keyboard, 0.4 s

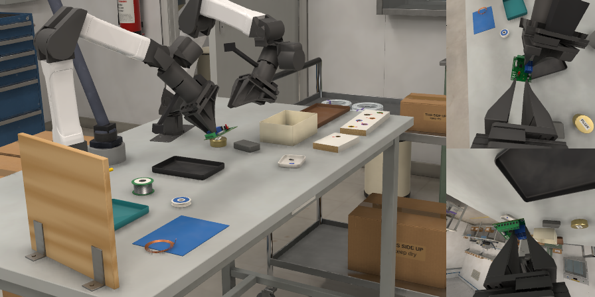R -53 496 1821, 64 74 20, -58 31 75, 18. L 9 435 1859, -42 72 -55, -55 28 78, 18. Camera 603, -1 29 96, 100 4 0

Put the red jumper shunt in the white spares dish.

R> x10 L> a2 f2 s2
